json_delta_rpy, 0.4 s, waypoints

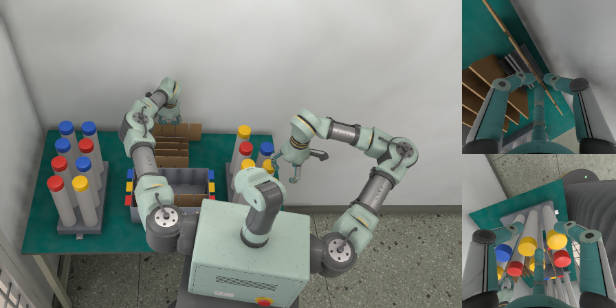R 402 -121 1081, 0 0 -100, -79 61 0, 58, tips 0 -37 147, 32 18 147, -32 19 147. L 692 336 885, 23 4 -97, 95 18 24, 19, tips 0 18 146, 15 -8 146, -16 -9 147. Base. Camera -455 118 2264, 60 -3 -80, 11 -99 12

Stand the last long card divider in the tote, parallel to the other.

{"right": {"position": {"x": 0.1, "y": 0.0, "z": -0.1}, "thumb": {"thumb_x": 0.0, "thumb_y": 0.1, "thumb_z": 0.0}, "index": {"index_x": 0.3, "index_y": 0.3, "index_z": 0.1}, "middle": {"middle_x": 0.6, "middle_y": 0.0, "middle_z": 0.3}}, "left": {"position": {"x": -1.9, "y": 0.7, "z": -27.6}, "rotation": {"roll": 0.0, "pitch": -0.2, "yaw": 0.1}, "grip": 0.14, "thumb": {"thumb_x": 0.0, "thumb_y": 0.7, "thumb_z": 0.0}, "index": {"index_x": 0.1, "index_y": 0.0, "index_z": 0.0}, "middle": {"middle_x": 0.1, "middle_y": -0.5, "middle_z": -0.8}}}
